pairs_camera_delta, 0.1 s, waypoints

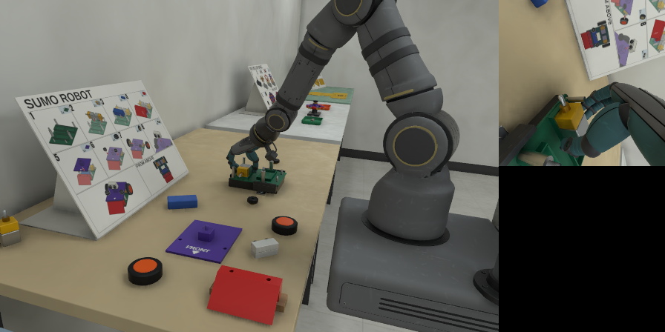R -13 7 1005, 9 71 70, -96 -13 25, 42, tips 12 12 104, 17 66 106, 3 66 105. Base. Camera 378, 5 -95 -32

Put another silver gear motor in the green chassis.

position x=+0 y=-32 z=-13 rotation rx=-0.5 ry=+0.0 rz=-0.2 grip=-1 thumb thumb_x=+0 thumb_y=+0 thumb_z=+0 index index_x=+0 index_y=+1 index_z=+0 middle middle_x=-1 middle_y=+0 middle_z=+0 | base forward=+0 left=+0 turn_left=+0.0
